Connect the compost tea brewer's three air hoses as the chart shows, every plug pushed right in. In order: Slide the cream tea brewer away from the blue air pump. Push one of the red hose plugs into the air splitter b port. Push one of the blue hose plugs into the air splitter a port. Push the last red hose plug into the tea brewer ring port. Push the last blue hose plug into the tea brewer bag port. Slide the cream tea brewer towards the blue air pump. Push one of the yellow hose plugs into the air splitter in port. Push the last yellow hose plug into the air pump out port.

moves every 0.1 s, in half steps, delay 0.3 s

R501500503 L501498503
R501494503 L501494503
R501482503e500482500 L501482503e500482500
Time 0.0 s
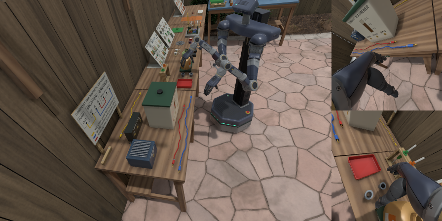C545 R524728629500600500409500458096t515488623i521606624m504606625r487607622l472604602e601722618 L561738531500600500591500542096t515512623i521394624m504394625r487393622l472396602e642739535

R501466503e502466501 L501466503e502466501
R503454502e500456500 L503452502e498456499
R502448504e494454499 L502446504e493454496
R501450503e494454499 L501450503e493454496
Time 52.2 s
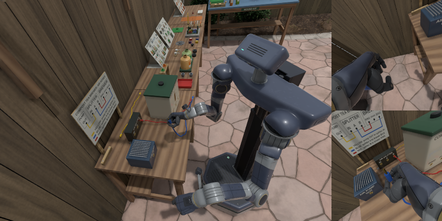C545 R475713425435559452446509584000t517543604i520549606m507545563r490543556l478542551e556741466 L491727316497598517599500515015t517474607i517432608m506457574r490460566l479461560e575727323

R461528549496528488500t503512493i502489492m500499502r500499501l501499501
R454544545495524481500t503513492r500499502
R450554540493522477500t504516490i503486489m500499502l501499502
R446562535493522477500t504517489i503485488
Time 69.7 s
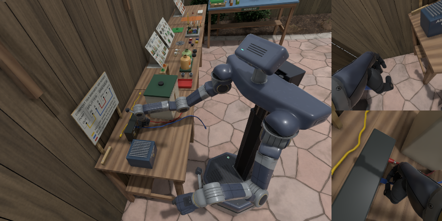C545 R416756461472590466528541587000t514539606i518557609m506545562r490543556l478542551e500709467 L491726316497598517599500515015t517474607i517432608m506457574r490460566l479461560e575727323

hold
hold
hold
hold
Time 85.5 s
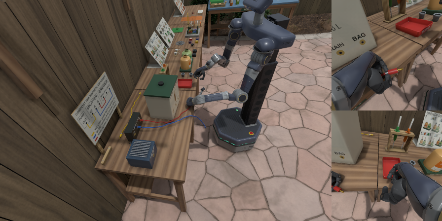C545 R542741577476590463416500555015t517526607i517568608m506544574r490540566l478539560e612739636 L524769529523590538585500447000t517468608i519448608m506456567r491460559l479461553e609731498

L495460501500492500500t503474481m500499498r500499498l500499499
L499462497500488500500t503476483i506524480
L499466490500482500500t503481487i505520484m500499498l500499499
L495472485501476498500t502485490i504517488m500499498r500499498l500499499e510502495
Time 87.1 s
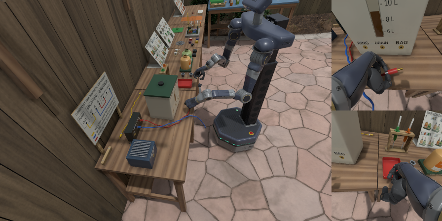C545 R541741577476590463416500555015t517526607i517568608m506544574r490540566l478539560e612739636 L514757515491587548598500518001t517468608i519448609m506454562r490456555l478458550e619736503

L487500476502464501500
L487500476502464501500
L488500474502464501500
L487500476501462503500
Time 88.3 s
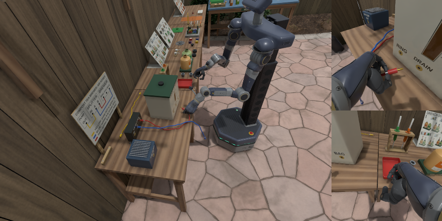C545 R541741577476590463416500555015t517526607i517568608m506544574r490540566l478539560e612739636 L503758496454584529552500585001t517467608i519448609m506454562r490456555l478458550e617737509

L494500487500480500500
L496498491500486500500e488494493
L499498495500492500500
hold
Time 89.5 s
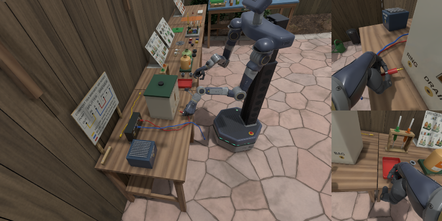C545 R541741577476590463416500555015t517526607i517568608m506544574r490540566l478539560e612739636 L499758490446583515527500596001t517467608i519448609m506454562r490456555l478458550e611734509

L489502498
L483504497
L479506496
L480504497
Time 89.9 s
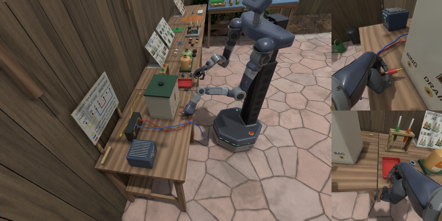C545 R541741577476590463416500555015t517526607i517568608m506544574r490540566l478539560e612739636 L498758490447583515527500596001t517467608i519448609m506454562r490456555l478458550e611734509

L487502499
hold
hold
L503498499
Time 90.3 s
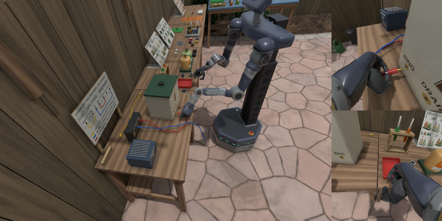C545 R541741577476590463416500555015t517526607i517568608m506544574r490540566l478539560e612739636 L494760489447583515527500596001t517467608i519448609m506454562r490456555l478458550e607732508

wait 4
L501498498
hold
hold
hold
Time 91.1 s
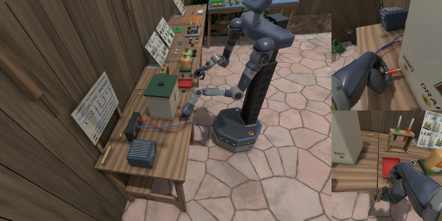C545 R541741577476590463416500555015t517526607i517568608m506544574r490540566l478539560e612739636 L493760489447583515527500596001t517467608i519448609m506454562r490456555l478458550e606732508

L498498503
L495496504
L492496505
L492496505
L492494505
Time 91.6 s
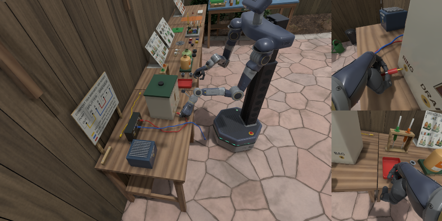C545 R541741577476590463416500555015t517526607i517568608m506544574r490540566l478539560e612739636 L493760489447583515527500596001t517467608i519448609m506454562r490456555l478458550e606732508

L494492506
L498490508
L498486511
L498486511501500503500t502486491i503516488r499500501
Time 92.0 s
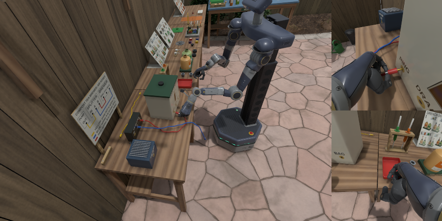C545 R541741577476590463416500555015t517526607i517568608m506544574r490540566l478539560e612739636 L491759490447583515527500596001t517467608i519448609m506454562r490456555l478458550e604731508

L498488511t503483489i504518486
Lt503481488i505520484
Lt503479486i505522482
L496494507t504477484i506524480
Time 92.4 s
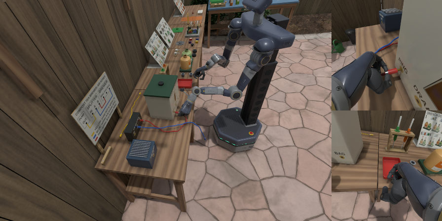C545 R541741577476590463416500555015t517526607i517568608m506544574r490540566l478539560e612739636 L491758491446583515526500597001t517467608i519447609m506454562r490457555l478458550e603730508

Lt504475482i507525478
hold
hold
L494492510
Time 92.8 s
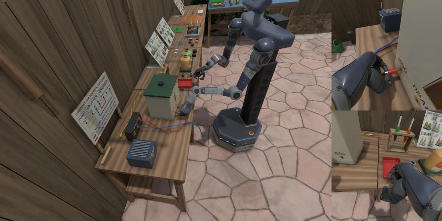C545 R541741577476590463416500555015t517526607i517568608m506544574r490540566l478539560e612739636 L490757491446583515526500597001t517467608i519447609m506454562r489457556l478458550e603730508

L487492513
L483492516
L485492517
L486490519
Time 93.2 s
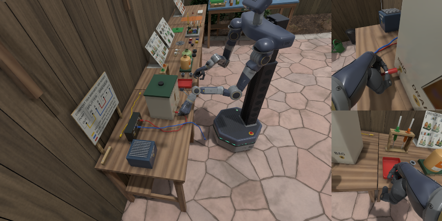C545 R541741577476590463416500555015t517526607i517568608m506544574r490540566l478539560e612739636 L490757492446583515526500597000t517466607i519447609m506454562r489457556l478458550e603730509

L485490521
L483488520
hold
L483488516
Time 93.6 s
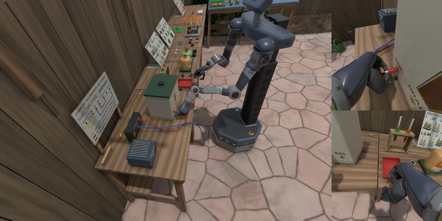C545 R542741577476590463416500555015t517526607i517568608m506544574r490540566l478539560e612739636 L489757493446583514525499597000t517465607i519447609m506454562r489457556l478458550e601729509

L484488514
L489488514
L489490514
L488490516
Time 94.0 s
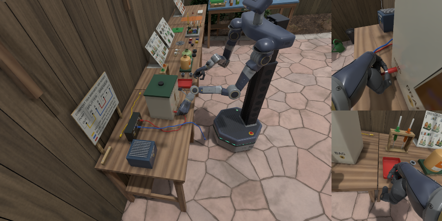C545 R541741577476590463416500555015t517526607i517568608m506544574r490540566l478539560e612739636 L487757493447583514525499597000t517465607i519447609m506454562r489457556l478458550e600728509

L488490521
L484490523
L481488524
L479486523
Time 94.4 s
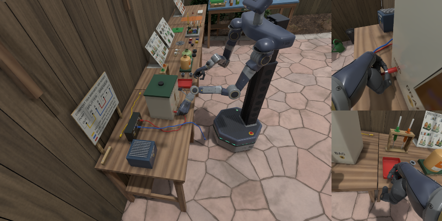C545 R542741577476590463416500555015t517526607i517568608m506544574r490540566l478539560e612739636 L487757493446583514525499597000t517465607i519447609m506454562r489457556l478458550e600728509

L480486521
L487488513
L495490504
L500490500
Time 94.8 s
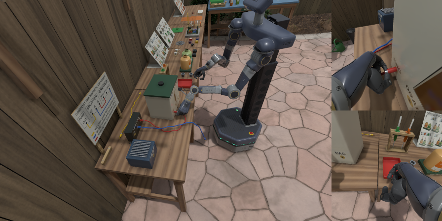C545 R542741577476590463416500555015t517526607i517568608m506544574r490540566l478539560e612739636 L487758493447583514524499597000t517465606i519446608m506454562r489457556l478458550e599728509

L504490498
L503492499
hold
L502492501
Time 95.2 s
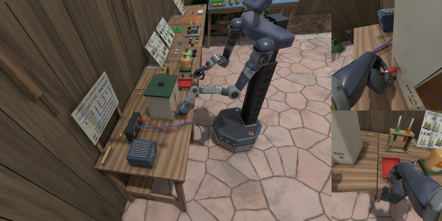C545 R541741578476590463416500555015t517526607i517568608m506544574r490540566l478539560e612739636 L487758493446583515526499597000t517465606i519447608m506454562r489457556l478458550e600729509

hold
Lt503477485i506524481
Lt503482488i505520484m500500502r500501501l500501501
Lt501495495i501504494m500500504r501503504l501501503
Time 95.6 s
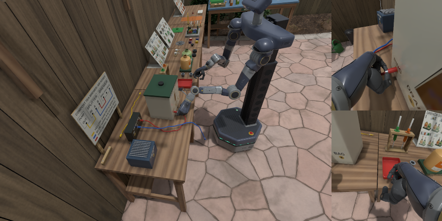C545 R541741577476590463416500555015t517526607i517568608m506544574r490540566l478539560e612739636 L488757493446583515526500596000t517465607i519447608m506454562r489457556l478458550e601729509

Lt500505500i499489498m500501507r501502508l501503506
Lt500508499i499486499m500502509r500501505l501502505
Lt499510500i498486500r500501504
Lt500506501i499493501m500501504r500500503l500500502
Lt500501500i500499500m500500502r500500502
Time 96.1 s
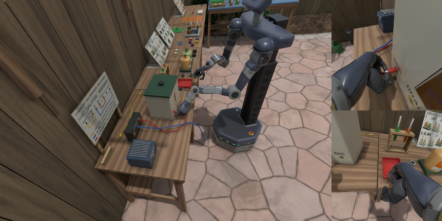C545 R541741577476590463416500555015t517526607i517568608m506544574r490540566l478539560e612739636 L488757493446583515527500596002t517466606i519443607m506455566r490459560l479460553e601729509

Lt500499500r500500502l500500502
hold
Ll500500502
L504496500
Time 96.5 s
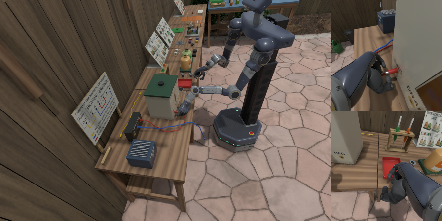C545 R541741577476590463416500555015t517526607i517568608m506544574r490540566l478539560e612739636 L488757492446583515527500596016t517475607i517431607m506457573r490459565l478461557e601729509

L505494499
L510488499
L515482498
L521476496499502497500
L525472497
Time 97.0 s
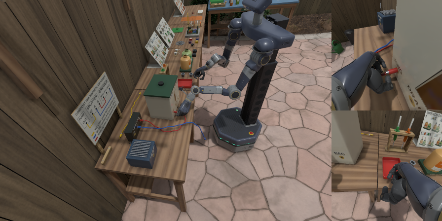C545 R541741577476590463416500555015t517526607i517568608m506544574r490540566l478539560e612739636 L488756492446583515527500596015t517474606i518432607m506457574r490460566l478461560e601729509

L534472497500506496500
L545474499498510492500
L551478501497514489500
L556486504498518485500
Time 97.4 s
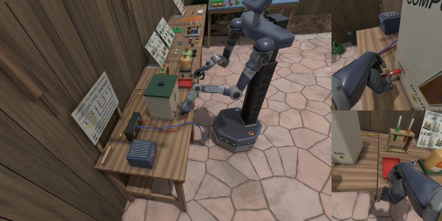C545 R541741577476590463416500555015t517526607i517568608m506544574r490540566l478539560e612739636 L492751492447583515527500596015t517474606i518432607m506457574r490460566l478461560e603731508

L558494505495522481500
L559504508493524477500
L556512508491526476500
L551516508491526476500e516504489
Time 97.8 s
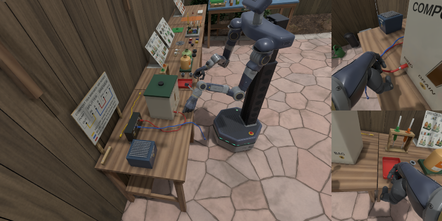C545 R541741577476590463416500555015t517526607i517568608m506544574r490540566l478539560e612739636 L503747492456588519537499593015t517474606i518432607m506457574r490460566l478461560e609733508

L546520505490524475500
L542522504490524475500
L539524505488526477500
L537526504486526477500
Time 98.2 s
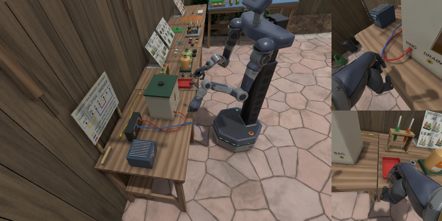C545 R541741577476590463416500555015t517526607i517568608m506544574r490540566l478539560e612739636 L516750494476595520554496584015t517474606i518432607m506457574r490460566l478461560e614735507

L537526504486526477500
L537524504485524479500
L537526504482524480500
L536526506482526480500
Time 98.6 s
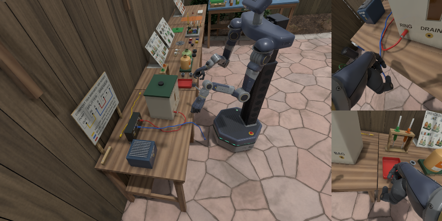C545 R541741577476590463416500555015t517526607i517568608m506544574r490540566l478539560e612739636 L526756494497599513568492573015t517474606i518432607m506457574r490460566l478461560e617736506

L536526506481526481500
L537526504481526481500
L537526504480526483500
L537526504479526485500
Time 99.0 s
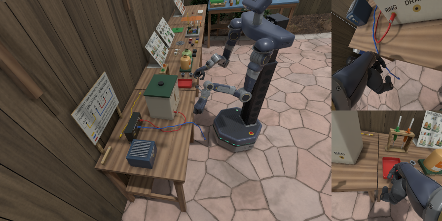C545 R541741577476590463416500555015t517526607i517568608m506544574r490540566l478539560e612739636 L534762494515599499580489559015t517474606i518432607m506457574r490460566l478461560e621738507

L535530505479528485500
L529536502478528486500
L524546498478526486500
L518554497477526488500
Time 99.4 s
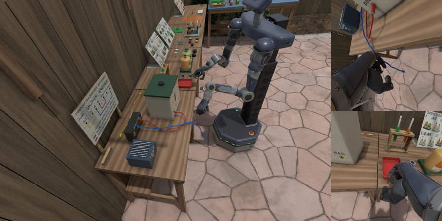C545 R541741577476590463416500555015t517526607i517568608m506544574r490540566l478539560e612739636 L543768494525595479589486544015t517474606i518432607m506457574r490460566l478461560e628739510

L510564492476528490500
L503574490476528490500
L498582487476526493500
L493588484475526494500
